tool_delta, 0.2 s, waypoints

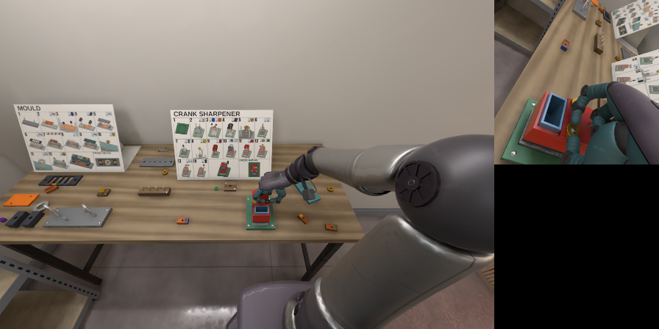R 69 547 367, -9 100 -3, -98 -8 16, 5, tips 20 32 106, 25 60 109, 6 45 63, -10 43 56, -22 42 51. Base. Head 0 45. Camera 1417, 0 71 71, 100 0 0

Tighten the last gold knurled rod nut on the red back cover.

R501499501500500500495t503515492i496484489m500500500r500500499l500500500 B500500500
